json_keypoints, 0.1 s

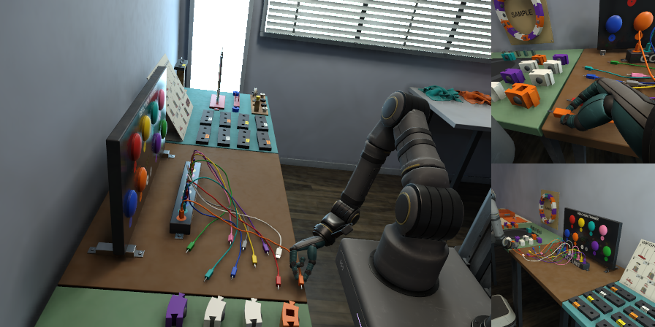R 249 -97 33, 9 76 -64, 99 -11 0, 1, tips 13 28 105, 13 48 106, 5 37 55. Base. Camera 477 619 734, -6 -88 -48, -99 1 12
{"arm": {"points": [238.3, -188.5, 110.2, 238.0, -96.1, 32.8, 259.3, -98.6, 32.8], "thumb": [12.5, 28.3, 105.0], "index": [13.5, 47.7, 105.6], "middle": [5.4, 36.9, 55.1]}, "base": [0.0, 0.0, 0.000]}

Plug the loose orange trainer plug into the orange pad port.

{"arm": {"points": [247.9, -213.5, 167.0, 261.3, -122.2, 89.7, 280.6, -127.2, 89.6], "thumb": [13.5, 36.3, 103.0], "index": [14.5, 41.7, 103.6], "middle": [5.4, 36.9, 53.6]}, "base": [0.0, -0.1, 0.000]}
